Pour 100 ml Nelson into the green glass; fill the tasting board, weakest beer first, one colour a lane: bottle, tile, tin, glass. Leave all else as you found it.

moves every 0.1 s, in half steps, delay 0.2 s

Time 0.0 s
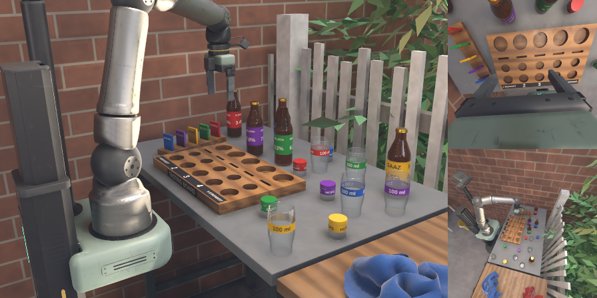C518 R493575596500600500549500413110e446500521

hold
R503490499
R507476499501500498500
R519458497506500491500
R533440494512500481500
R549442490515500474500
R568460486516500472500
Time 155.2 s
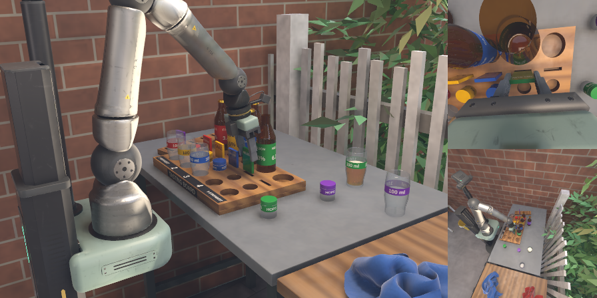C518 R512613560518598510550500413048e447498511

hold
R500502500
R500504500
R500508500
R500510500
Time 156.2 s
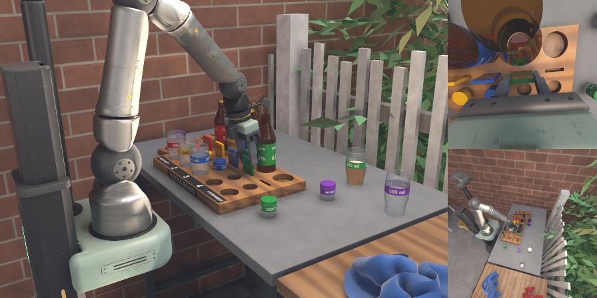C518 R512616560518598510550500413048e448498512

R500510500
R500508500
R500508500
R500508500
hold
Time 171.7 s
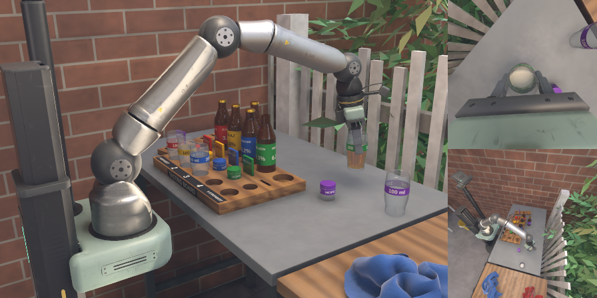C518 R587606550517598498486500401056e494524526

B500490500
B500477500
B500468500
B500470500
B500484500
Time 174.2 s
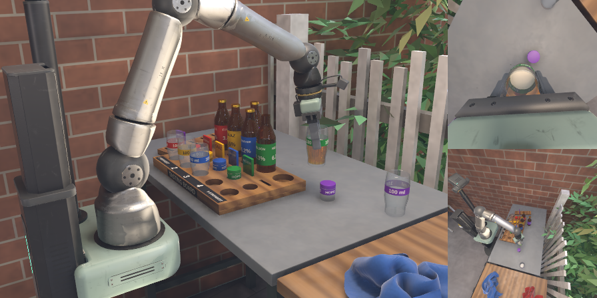C518 R557598539517598496476500403056e470504509

R395496505499514502500
R395500504499512502500
R396502502499512502500
R396504502500514500500
R396504502500514500500
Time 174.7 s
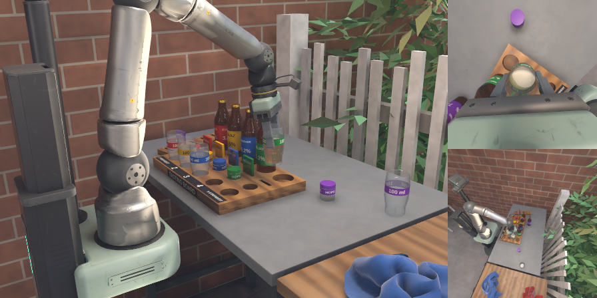C518 R528597541517598494463500407056e451498500

R395504505499512502500
R399506511499512502500
R407514517500510500500
R422524518502506501500
R447538515
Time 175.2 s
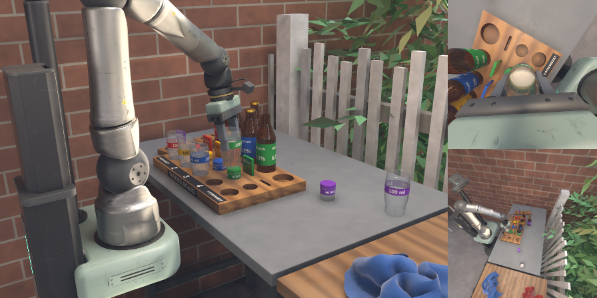C518 R497599542516598491451500413056e437496489

R471544508499502502500
R490538504
R497524501
R500510500
R500502500
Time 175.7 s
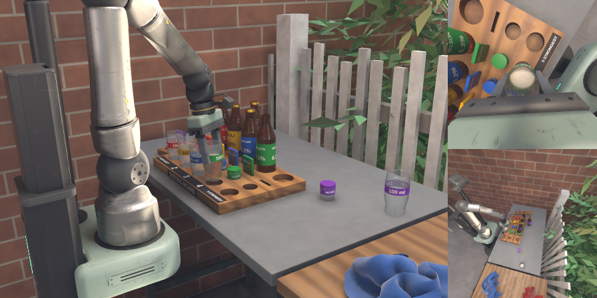C518 R487608545515598491449500414056e437496491

hold
hold
hold
R502500501
R502504501
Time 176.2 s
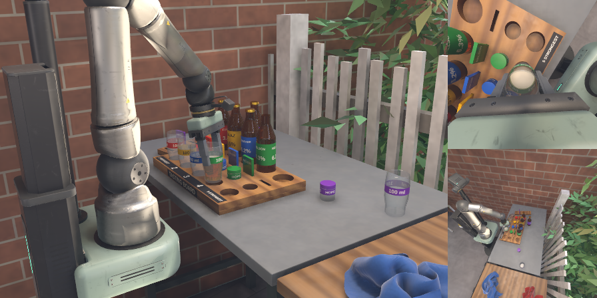C518 R487610545515598491449500414056e438496491

R502508501
R502508501
R500508500
R500508500
R500508500
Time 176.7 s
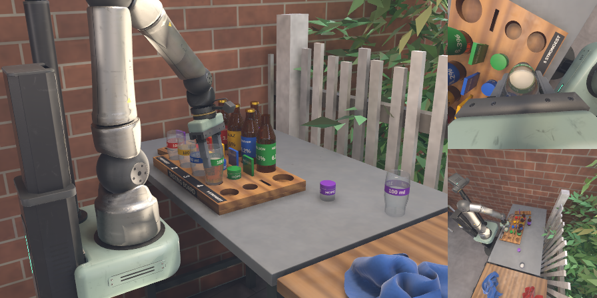C518 R487612545515598491449500414056e439496493

R500508500
R500508500
R500508500
R500508500
R500508500
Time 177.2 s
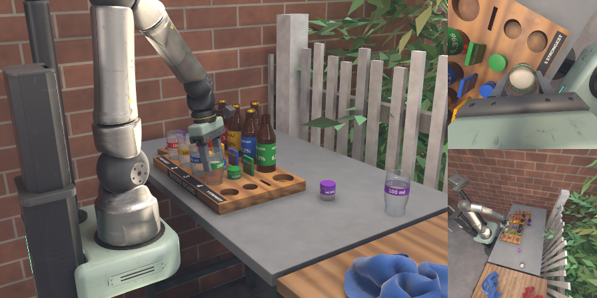C518 R487614545515598491449500414056e440496494

R500506500
hold
hold
R500502500500500500511
hold
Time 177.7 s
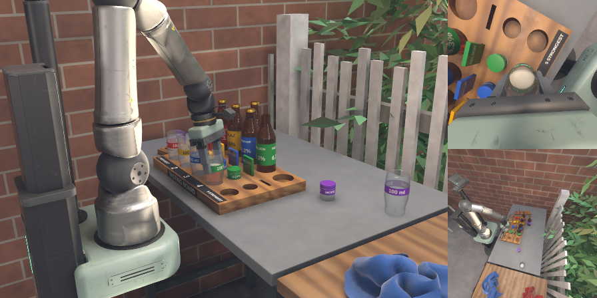C518 R487616545515598491449500414056e441496496

hold
R500500500
hold
hold
R500490500
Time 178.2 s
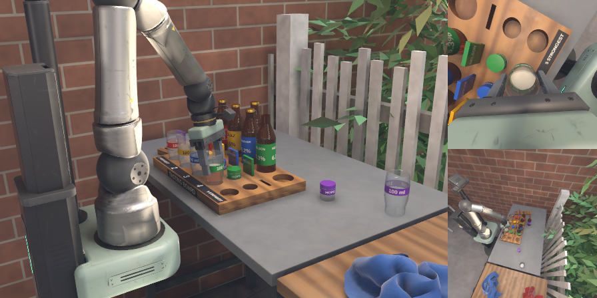C518 R487616545515598491449500414067e441497496

R500476500
R500456500
R500432500
R502416505500494500500
R507412514500488500500
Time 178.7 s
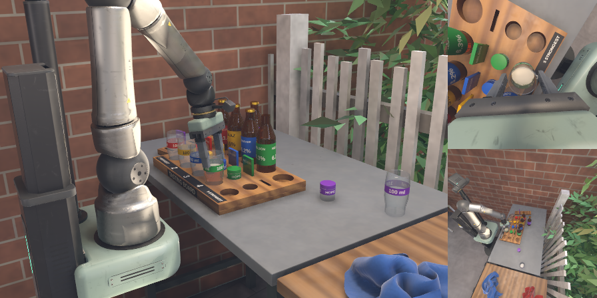C518 R487611545515598491449500414067e438496492

R515422527500480500500
R522436541500472500500
R531460553500468500500
R537492560500468500500
R537522558500470500500
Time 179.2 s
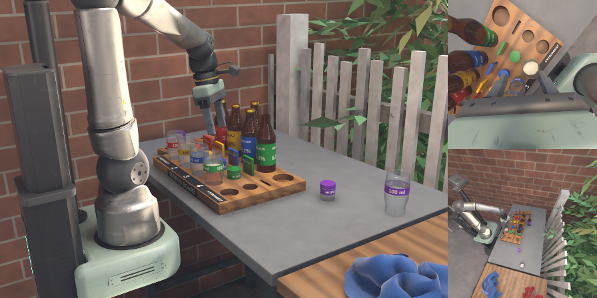C518 R491588553516598494465500406067e434496486

R529544546500474500500
R522544532500482500500
R513532522501490498500
R508516512
R501506503
